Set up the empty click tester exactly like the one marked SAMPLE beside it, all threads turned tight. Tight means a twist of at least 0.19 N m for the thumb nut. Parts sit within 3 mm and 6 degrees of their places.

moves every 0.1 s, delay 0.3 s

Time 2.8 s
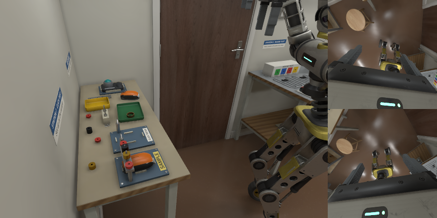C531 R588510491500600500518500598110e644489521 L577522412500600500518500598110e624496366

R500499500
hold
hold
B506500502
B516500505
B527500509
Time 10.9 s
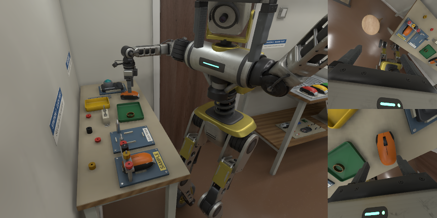C531 R450622516500600500498500600077e512570552 L526522341500600500437500577110e592496346

hold
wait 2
R499501500
R498503500
R498505501
R498505501501499500500
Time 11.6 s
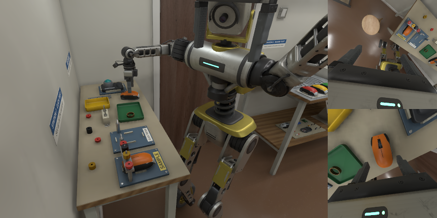C531 R450623517500600500500500600077e513570552 L526522341500600500437500577110e592496346

R498505501
R498505501
R498505501
R498505501
R499505501
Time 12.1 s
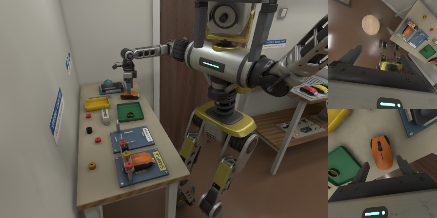C531 R448626518500600500499500600077e512570552 L526522341500600500437500577110e592496346

R499506501
R499506501
R499505500
R500505500
R500505500
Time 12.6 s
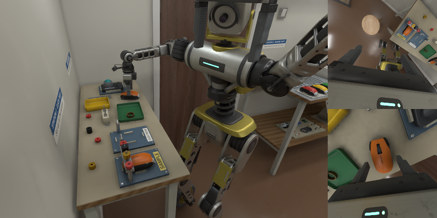C531 R448629518500600500499500600077e511570552 L526522341500600500437500577110e592496346

R500505500e500504499
R500506500
R500506500
R500505500
R500505500
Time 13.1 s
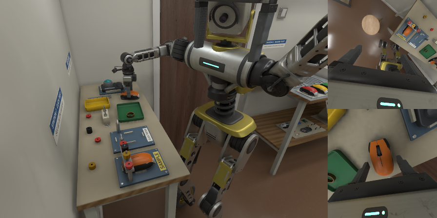C531 R448632518500600500499500600077e511570552 L526522341500600500437500577110e592496346

R500506500
R500505500
hold
hold
hold
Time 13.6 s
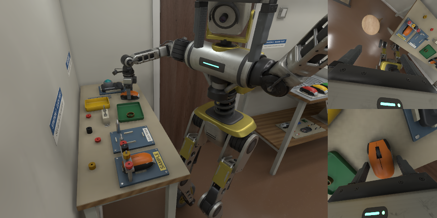C531 R448635518500600500499500600077e511570552 L526522341500600500437500577110e592496346

R500502500
R501503500
hold
R500501500
hold
hold
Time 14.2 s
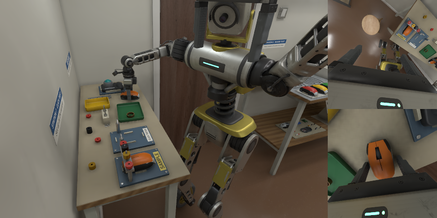C531 R448636518500600500499500600077e511570552 L526522341500600500437500577110e592496346

hold
R500498499500499500500
hold
R500499500
hold
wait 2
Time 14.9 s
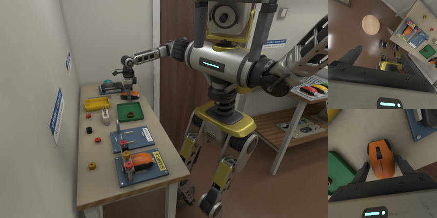C531 R448635518500600500498500600077e511570552 L526522341500600500437500577110e592496346

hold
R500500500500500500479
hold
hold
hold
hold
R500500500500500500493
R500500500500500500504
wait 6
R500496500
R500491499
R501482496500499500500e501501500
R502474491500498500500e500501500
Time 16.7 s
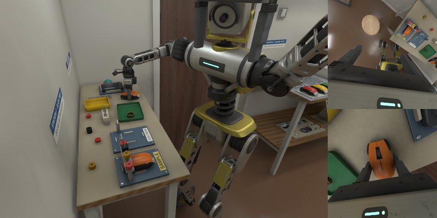C531 R448635518500600500498500600061e511570552 L526522341500600500437500577110e592496346

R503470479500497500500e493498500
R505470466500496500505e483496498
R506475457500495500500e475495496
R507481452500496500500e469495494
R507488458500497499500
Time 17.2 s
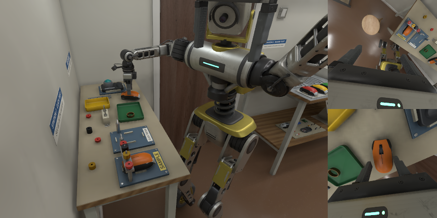C531 R449623511500600500494500600062e508569551 L526522341500600500437500577110e592496346

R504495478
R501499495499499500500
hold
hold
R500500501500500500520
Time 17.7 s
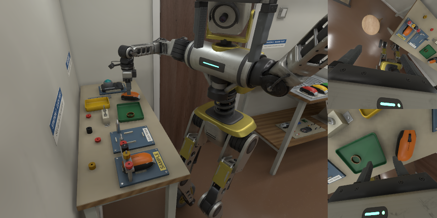C531 R452616493500600501489499599057e496567549 L526522341500600500437500577110e592496346

R500503507500502500500
R499506515500505500500
R499510527500508500500
R499514537500510500500e529508505
R498514537500510500500e527507504
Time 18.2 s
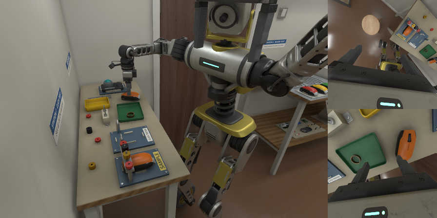C531 R452617495500600500490500600077e500567550 L526522341500600500437500577110e592496346

R499512531500509500500e521505502
R499508522500507500500
R500505513500504500500
R500502506
hold
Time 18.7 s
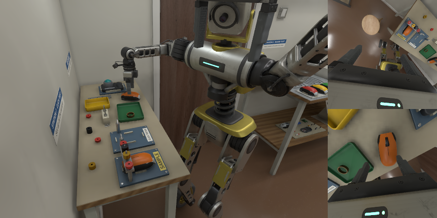C531 R451623512500600500508500600077e512570552 L526522341500600500437500577110e592496346

hold
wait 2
R499501500
R498503500500501500500
R498505500
R498505500
